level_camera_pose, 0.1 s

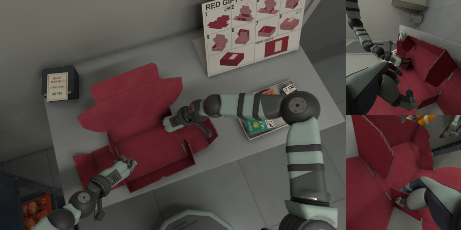R 20 995 338, 4 94 35, -91 18 -36, 0, tips 13 32 104, 18 43 105, 3 42 105, -10 42 101. L -153 909 177, -13 80 59, -91 14 -39, 27, tips 13 -12 91, 13 -67 92, 5 -37 63, -9 -34 55. Base. Camera 1038, 2 93 36, 100 -2 0
R505749335504594535409518464000t500500500i500500500m500500500r500500500 L462727294487580559409514461027t500500500i500500500m500500500r500500500 B500500500

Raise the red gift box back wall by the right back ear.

R505750335505594534409518464000t502518493i499493497m501494497 L459728290485567573406514468027t500501500
